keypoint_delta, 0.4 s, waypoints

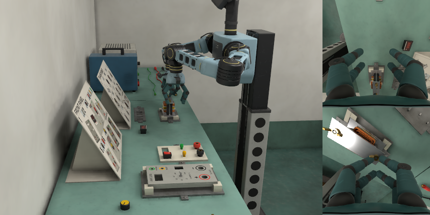R 55 524 1843, 0 100 0, -65 0 76, 9, tips 18 -12 131, 19 13 132, -19 6 127, -19 -6 128. L 68 474 1556, 0 100 0, -100 0 -9, 55, tips 19 36 131, 19 -35 131, -19 -35 131, -19 36 131. Base. Camera 635, 0 31 95, 100 -1 0

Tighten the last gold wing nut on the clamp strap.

R502500498492501507508501495t502506498i500491497m500491496r500509496 L500500500496500500505500500t500500500i500500500m500500500r500501500 B500500500
